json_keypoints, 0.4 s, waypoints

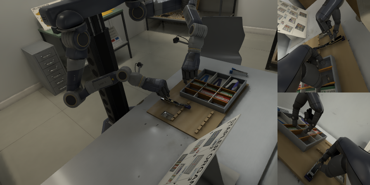R 449 -32 803, 36 27 -89, 85 30 43, 0, tips 15 35 124, 17 50 125, 7 45 63, -10 43 56, -22 42 51. L 482 100 830, 0 0 -100, -25 97 0, 16, tips 15 -25 125, 15 -69 126, 7 -43 74, -9 -40 65, -21 -39 60. Base. Camera 908 -581 1397, -61 50 -61, 72 68 -16
{"right": {"points": [406.8, -64.6, 910.4, 441.0, -34.7, 798.9, 458.0, -28.6, 807.6], "thumb": [15.4, 35.5, 124.1], "index": [16.8, 50.1, 125.1], "middle": [6.6, 45.0, 63.0], "ring": [-10.4, 42.9, 56.3], "little": [-22.2, 41.8, 51.3]}, "left": {"points": [481.2, 99.9, 950.4, 477.2, 117.4, 830.3, 486.3, 82.4, 830.4], "thumb": [15.3, -25.1, 124.6], "index": [15.1, -69.2, 125.9], "middle": [6.6, -43.2, 73.9], "ring": [-9.5, -39.9, 65.4], "little": [-20.9, -38.9, 60.0]}, "base": [0.0, 0.0, 0.000]}

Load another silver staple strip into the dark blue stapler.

{"right": {"points": [402.1, -55.6, 909.0, 439.9, -32.2, 797.1, 457.6, -28.5, 805.7], "thumb": [17.1, 46.5, 120.8], "index": [18.0, 46.1, 123.1], "middle": [6.6, 44.6, 63.8], "ring": [-9.6, 42.3, 56.7], "little": [-21.6, 41.8, 52.2]}, "left": {"points": [480.4, 100.0, 950.8, 476.6, 117.2, 830.8, 485.5, 82.7, 830.9], "thumb": [15.4, -24.6, 124.6], "index": [14.9, -69.0, 125.9], "middle": [6.5, -42.5, 73.1], "ring": [-9.5, -39.9, 65.6], "little": [-20.6, -39.0, 60.0]}, "base": [0.0, -0.1, 0.000]}
